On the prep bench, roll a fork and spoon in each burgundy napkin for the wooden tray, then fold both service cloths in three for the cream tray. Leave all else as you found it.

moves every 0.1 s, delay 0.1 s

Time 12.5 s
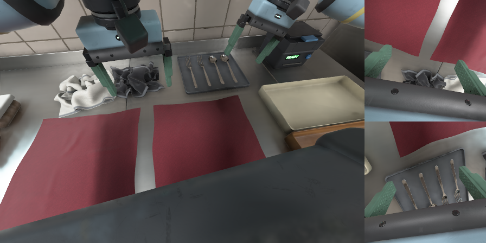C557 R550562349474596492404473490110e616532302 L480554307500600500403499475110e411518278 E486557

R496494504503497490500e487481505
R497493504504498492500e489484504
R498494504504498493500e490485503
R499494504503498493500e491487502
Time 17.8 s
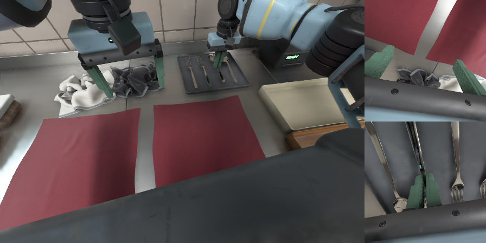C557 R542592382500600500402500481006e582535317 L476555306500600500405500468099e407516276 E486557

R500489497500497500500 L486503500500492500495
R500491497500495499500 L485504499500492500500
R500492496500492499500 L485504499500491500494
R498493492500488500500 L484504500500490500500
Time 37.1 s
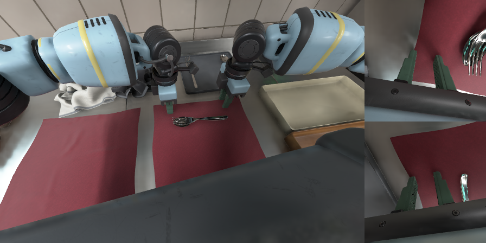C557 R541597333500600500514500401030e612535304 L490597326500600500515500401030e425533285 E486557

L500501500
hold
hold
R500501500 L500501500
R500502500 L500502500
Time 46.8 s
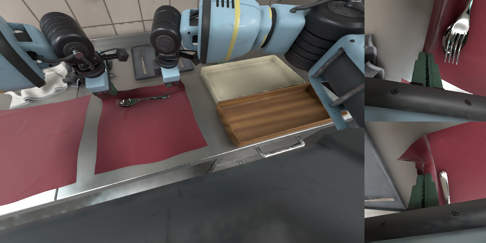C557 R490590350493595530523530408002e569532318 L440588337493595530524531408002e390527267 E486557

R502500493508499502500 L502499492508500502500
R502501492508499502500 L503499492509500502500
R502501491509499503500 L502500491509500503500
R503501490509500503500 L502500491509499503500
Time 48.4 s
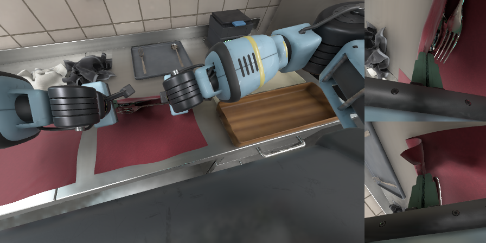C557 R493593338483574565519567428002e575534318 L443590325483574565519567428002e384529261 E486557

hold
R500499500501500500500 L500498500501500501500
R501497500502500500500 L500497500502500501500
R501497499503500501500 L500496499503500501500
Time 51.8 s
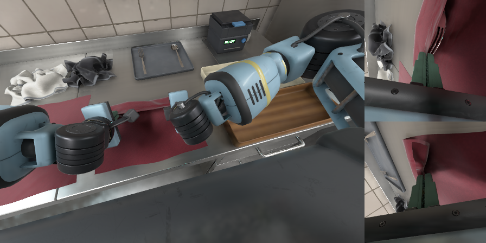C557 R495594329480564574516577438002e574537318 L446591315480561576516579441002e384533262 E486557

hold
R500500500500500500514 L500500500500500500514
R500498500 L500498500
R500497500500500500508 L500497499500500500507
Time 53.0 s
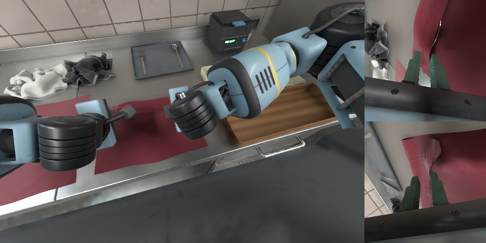C557 R497590325482571568518570431020e575534318 L447587311482570569518572432020e384529261 E486557

R501495495497500499500 L501496494496500499500
R501497496497500499500 L501498496496500499500
L501499498
hold
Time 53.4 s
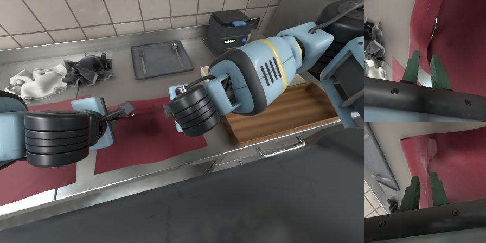C557 R497588322483574565519567428020e575532318 L448586308483574565519567428020e383527260 E486557

hold
R500500500
R500500499 L500500499
R502498494496500499500 L501499495496500499500
R503496489492500498503e503492499 L502497490492500498503
R504494486490500497500 L503496486490500497500
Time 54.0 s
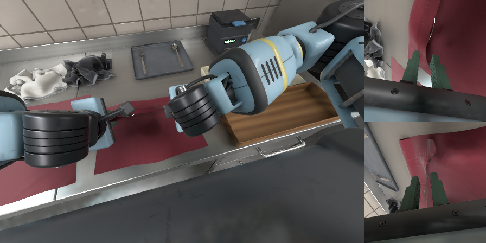C557 R498588321483576563519565426020e576532318 L448586307483576563519565427020e383526260 E486557

R505494483489500496500 L503496484488500497500
R506496481487500496500 L503498482486500497500
R507496480485500496504 L504498481485500496503
R507498480484500496500 L504500480484500496500
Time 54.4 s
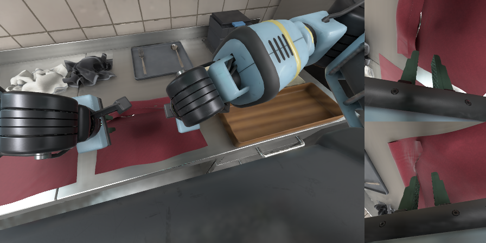C557 R500586314487586549522550416023e577530317 L449585300487587548522550416023e382524258 E486557

R506499479484500496500 L504501480484500496500
R506501479486500496500 L505502480486501496500e498497497
R507503480487500496500 L505503480487501496500
R507504481488500496500 L504505481488500497500
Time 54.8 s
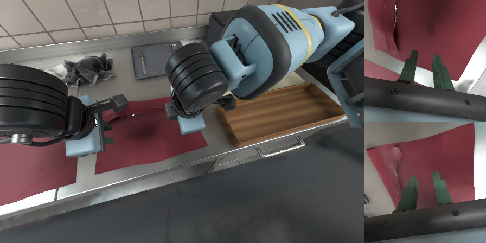C557 R502586305493596527524528407027e578530317 L451585291493596527524528407026e381523256 E486557

R506505483489500497503e501504500 L504507483489500497503
R505507484490500497500e500503500 L504508484490500497500
R505507485490500497500 L503508485490500498500
R504507487491500498500 L503509487491500498500
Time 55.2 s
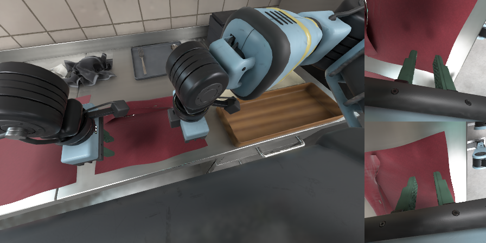C557 R505588297498599510525511404030e578532317 L453588283498599510525511404029e380524257 E486557

R503506491493500499500 L503507490493500498500
R502503495 L501504495
R501501498499500499500
hold
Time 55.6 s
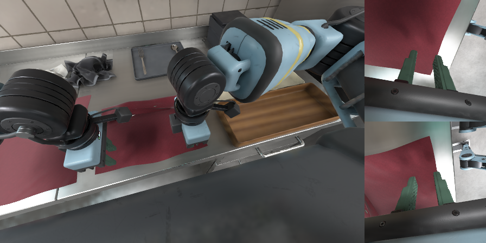C557 R506591293500600500525500403030e579535318 L454591279500600500525500403029e380527257 E486557

L500500500
R500501500
R500503499 L501503499
R500506499500500500497 L501506497500500500497
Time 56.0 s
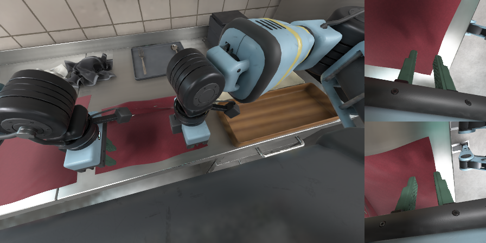C557 R506591292500600500525500403030e579535318 L454591279500600500525500403029e380527257 E486557

R501508499 L501508496
R501509498 L501509497
R500509498 L501510497
R500509498 L501509498
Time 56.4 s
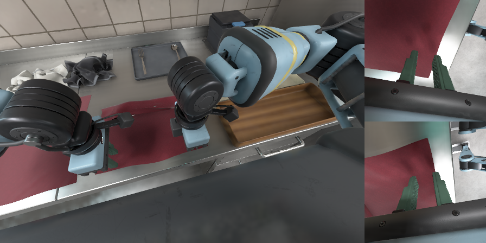C557 R507594292501600500525500403027e579537318 L455594278500600500525500403026e380529258 E486557

R500508499 L501508499
R500507500500500500497 L501507499
R500506500 L500506500500500500497
R500505500 L500504500
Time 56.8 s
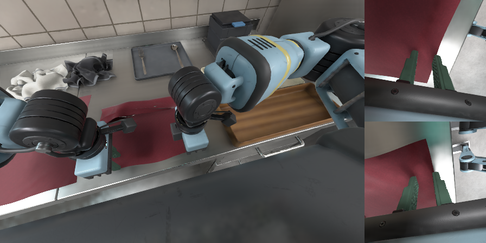C557 R507598291501600500525500403023e578539318 L455598277500600500525500403026e381531258 E486557

L500502500
hold
hold
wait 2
R500502501500500500494 L499502501500500500495
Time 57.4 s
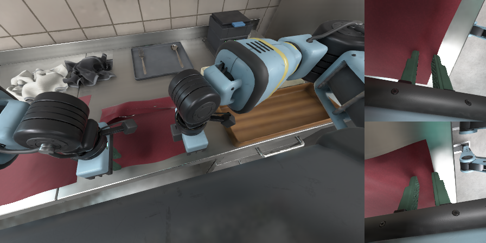C557 R507599291501600500525500403024e578540318 L455599277500600500525500403023e381532259 E486557

R500502502500500500490 L499502502500500500489
R500502503 L499502503
R499502504500500500494 L499501503500500500496
L499501503
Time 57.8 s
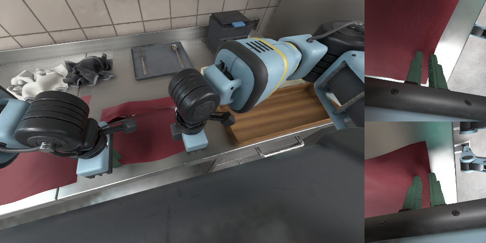C557 R507599292500600500526500403014e579540318 L455599278500600500525500403012e381532259 E486557

R499502503500500500495 L499502503500500500495
R499502503 L499501503
R500502503 L499501503
hold
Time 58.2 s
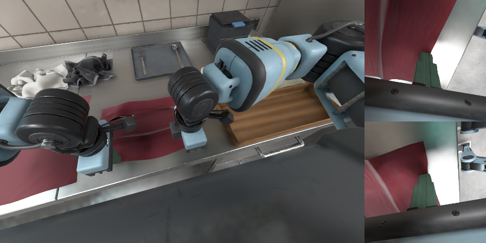C557 R506599293500600500526500403000e579540318 L454599279500600500525500403000e381532259 E486557

hold
R500502501
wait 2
R500500501 L500499501
R500498501500500500510 L500497501500500500507
R500495501500500500507 L500495501
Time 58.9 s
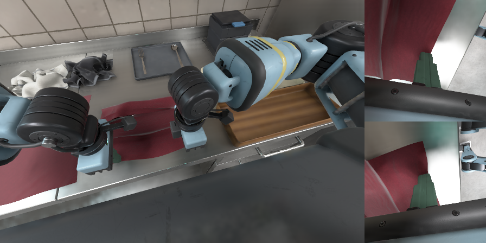C557 R506599293501600500526500403000e579540318 L454598279500600500525500403000e381532259 E486557

R500494501500500500510 L500495500500500500505
R499496501 L499496501
R499498502500500500521 L499497503500500500513
R499498504 L499498505
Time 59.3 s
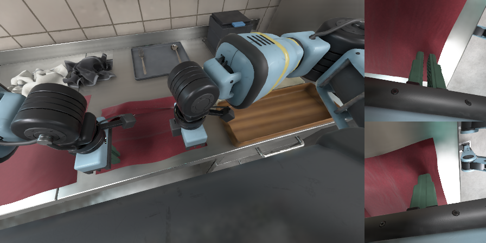C557 R506597294500600500526500403000e579539318 L454597280500600500525500403009e381531258 E486557

R499499506500500500524 L498500506500500500511
R498500506 L498500507
R498500506500500500503 L498500506500500500503
R499501504 L499501504
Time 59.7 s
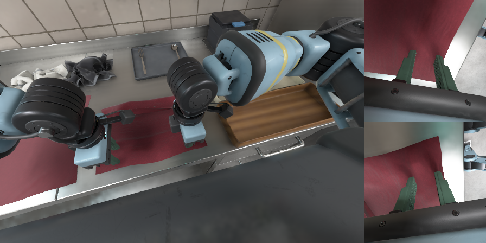C557 R506596296500600500526500403033e579539318 L454596282500600500525500403033e381531258 E486557

R500502501 L499502502
R500504500 L500504500
R500505500 L500505500
R500505500 L500505500e501500501
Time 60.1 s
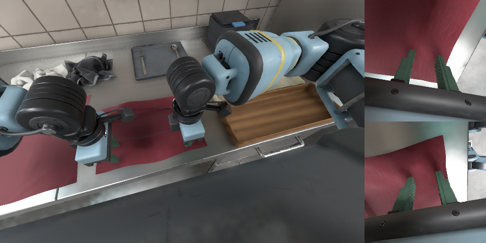C557 R505597297500600500526500403036e579539318 L453597283500600500525500403036e381532258 E486557

R500505500e500500500 L500505500e501499502
R500503500
hold
hold
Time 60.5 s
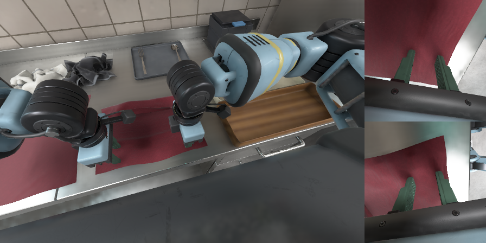C557 R505598297500600500526500403036e579539318 L453598283500600500525500403036e381531258 E486557

R500499500 L500499500
R500497500 L500497500
R500495500 L500495500
R500495499 L500495500
R501497497 L501497497
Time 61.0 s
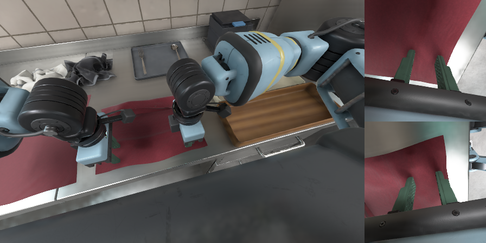C557 R505598297501600500526500403036e579539318 L453597283500600500525500403036e381531258 E486557

R502500494 L502499494
R502500493 L502500493
R502501494 L501501494
R501502496 L501503496
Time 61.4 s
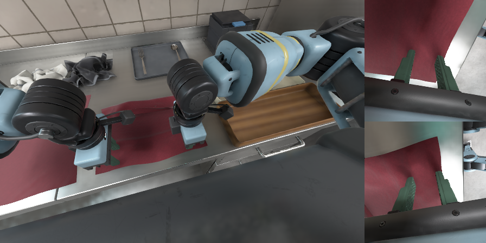C557 R506597295500600500526500403036e579538318 L454596281500600500525500403036e381530258 E486557

R500504498 L501504498
R500505500 L500505500
R500505500 L500505500
R500503500 L500504500
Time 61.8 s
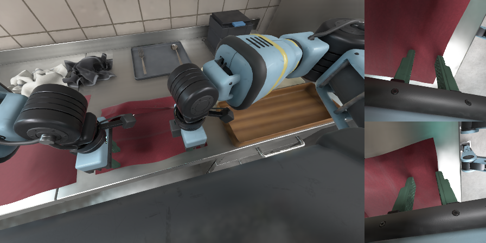C557 R506598294501600500526500403036e579539318 L454598280500600500525500403036e381531258 E486557

R500502500 L500502500
hold
hold
R500502500500500500495 L500502500500500500495
hold
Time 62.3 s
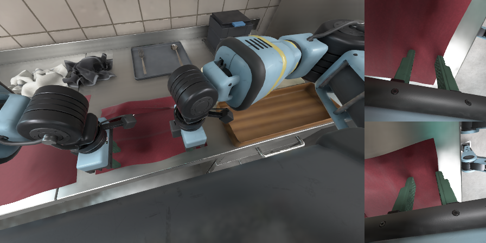C557 R506598294501600500526500403036e579540318 L454598280500600500525500403036e381532258 E486557

R500502501
hold
hold
hold
R500502501500500501495 L499502501500500500495
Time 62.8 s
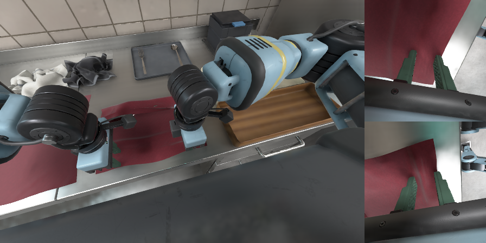C557 R506598294501600500526500403031e579540318 L454598280500600500525500403031e381532259 E486557

hold
R499502501500500500497
R499502500500500500490
R500502500500500500497 L500502501501500500495
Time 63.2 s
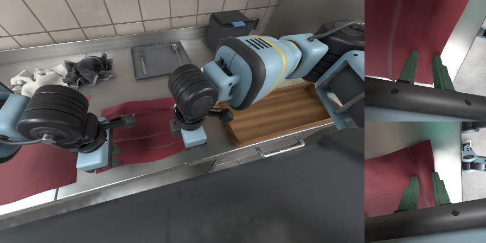C557 R506598294500600500526500403018e579540318 L454598280500600500525499403026e381532258 E486557

hold
hold
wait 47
R500502501500500500495 L499502501500500500494
hold
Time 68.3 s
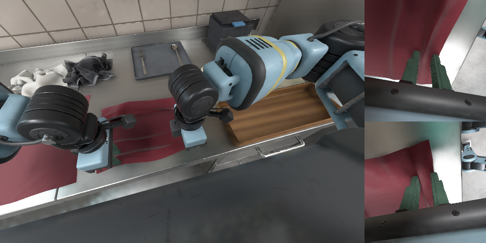C557 R506598294500600500526500403020e579540318 L454598280500600500525500403021e381532258 E486557

hold
hold
R500502501500500500495 L500502500500500500495
hold
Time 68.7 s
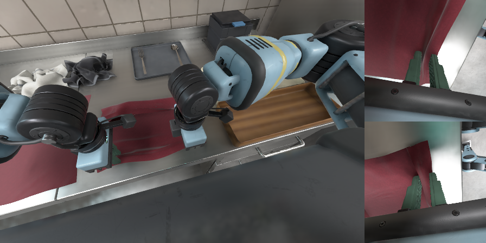C557 R506598294500600500526500403016e579540318 L454598280500600500525500403015e380532258 E486557

R500502501500500500497
hold
R500502500500500500497 L500502501500500500497
hold
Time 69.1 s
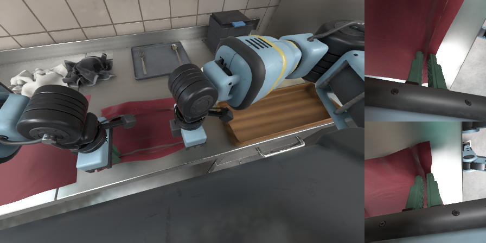C557 R506598294500600500526500403002e579540318 L454598280500600500525500403006e380532258 E486557

R500502500500500500506
hold
R500502500500500500495 L499502500500500500495
hold
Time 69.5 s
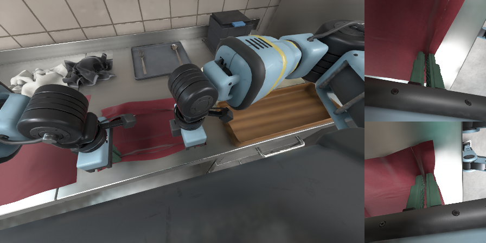C557 R506598294500600500526500403006e579540318 L454598281500600500525500403002e381532258 E486557

L500502500
hold
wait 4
R500498501 L499498501
R499493502 L499493502
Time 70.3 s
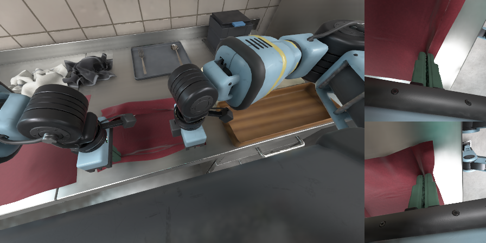C557 R506598294500600500526500403002e579540318 L454598281500600500525500403002e381532258 E486557

R499489504 L499489503
R499488504 L499488504
R499487506 L498488506
R498486508 L498487508
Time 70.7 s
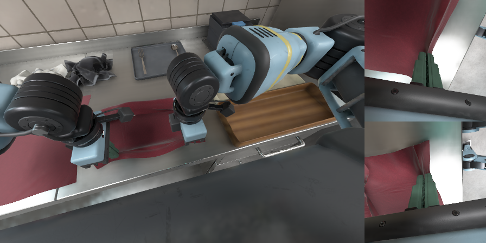C557 R506594296500600500526500403002e579537318 L454594282501600500525500403002e380530258 E486557

R497486509499500499500e499496500 L498485509499500500500e502489500
R497485511498500499500e500491500 L497485511498500500500
R496485515498500499500e499489500 L496485515497500500500
R495485518497500499500e497490499 L495485517497500499500
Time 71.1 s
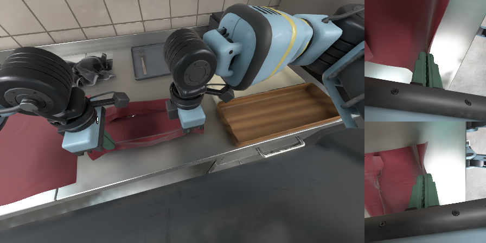C557 R504586300501600498526498403002e579533317 L452587287501600498525498403002e381526257 E486557

R494485520497500499500e497494500 L495485520497500499500
R494488521497500500500e497495500 L494488521497500499500
R494491522497500499500e495500501 L494491521496500499500
R493489523497500499500e491498501 L494489523497500499500
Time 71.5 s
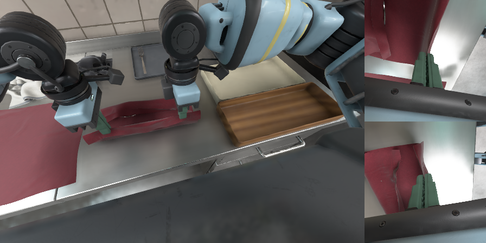C557 R502581309502600493526493404002e578531317 L450581296502600493525493403002e382525259 E486557

R494494523496500499500e490499501 L494493523496500499500
R494493525496500499500 L493493524495500499500
R493495525496500499500 L494495525495500499500
R493498524496500498500 L494499524496500499500
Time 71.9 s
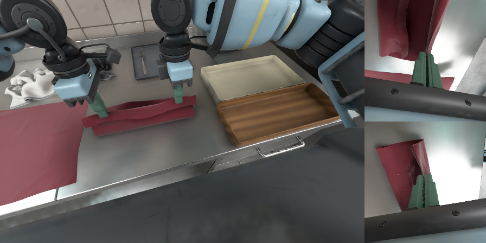C557 R499578320504599486526486404002e574530318 L447577306504599486525485404002e386524262 E486557

R493500523496501499500 L494501523497500499500
R494503522496500499500 L494504521496500499500
R494506521497500499500 L494506521496500500500
R494509520497500499500 L495508520497500500500
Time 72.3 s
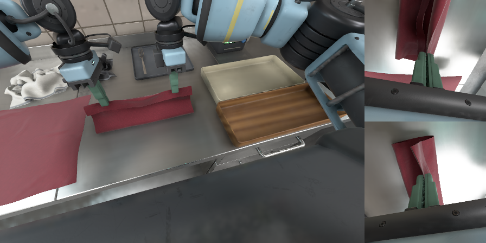C557 R496578330506598479525479406002e567532318 L444578317506598480525479405002e391526268 E486557

R495510519497500499500 L495509518497500499500
R495509517497500499500 L495510517497500499500
R496509516 L496510516
R496510514e487501500 L496510514499500500500
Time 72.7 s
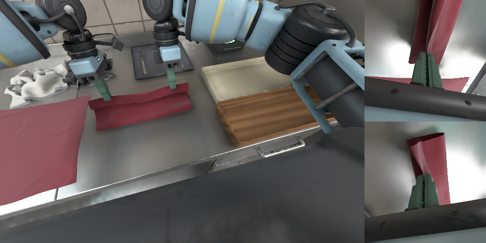C557 R494582338507596475525474407002e560535318 L442582325507597475524474407002e397529272 E486557

R496510512500500500500 L497509512
R497509511499500500500 L497510511499500500500
R498509510 L497509510
R498508509 L498508508
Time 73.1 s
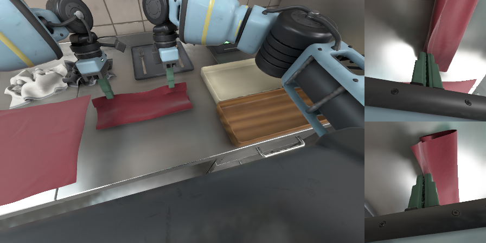C557 R493586344507596473525473407002e555536318 L441586330507596474524473407002e401532276 E486557

L499505504
R499501501 L500502501
R500500500
hold
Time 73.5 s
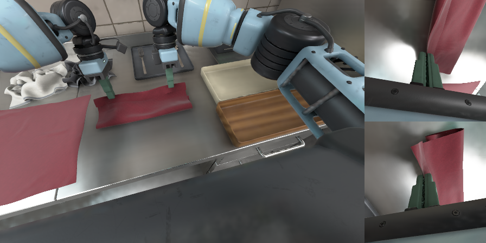C557 R492588345507596474525473407002e553537318 L440588332506596474524473407002e403533277 E486557

hold
hold
R499502503 L499501502
R498503506501500500500 L499502505501500500500
R498504508502500501500 L498504507502500500500
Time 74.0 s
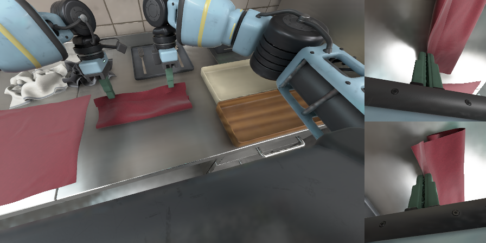C557 R492588346507596474525473407002e552537318 L440588333507596474525473407002e403533277 E486557

R497505509503500501500 L498504508503500501500
R497505509503500501500 L498504508503500501500
R497506509504500501500 L498505508503500501500
R498506510504500501500 L498506508504500501500
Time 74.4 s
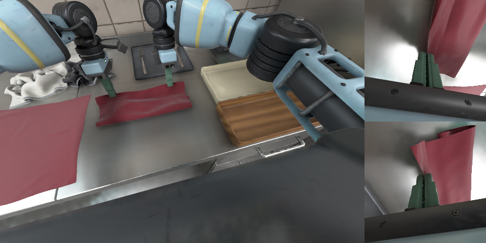C557 R491590350506597478525477406002e550538317 L439590336506597478525477406002e404534277 E486557

R498506509504500501500 L498506508504500501500e500498499
R497506508504500501500 L498505507504500501500
R498506507503500501500 L499504506504500501500
R499505506503500501500 L499505504503500501500
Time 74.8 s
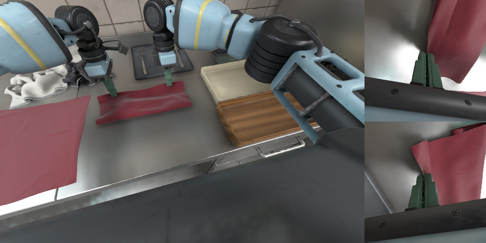C557 R490593354504599484525483405002e549539317 L439592339504599484525484405002e404534278 E486557

R499504504 L499505504502500500500
R499502502501501500500
hold
hold
